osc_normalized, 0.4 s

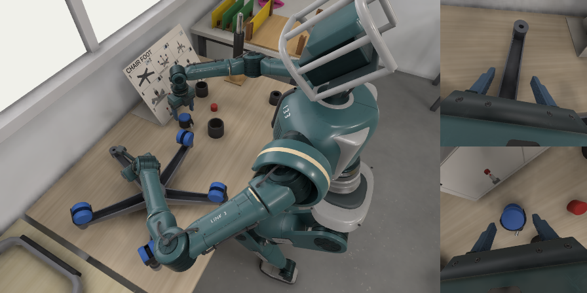R 584 -95 73, 0 -1 -100, -33 -95 1, 77. L 587 250 88, 62 -19 -76, -28 -96 1, 76. Base. Camera 39 607 955, 28 -54 -79, -89 -46 0

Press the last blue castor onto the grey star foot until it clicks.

[-0.005, 0.012, -0.240, 0.000, 0.000, 0.000, -0.40, 0.036, -0.013, -0.209, 0.000, 0.000, 0.000, -0.38, 0.000, 0.000, 0.000]
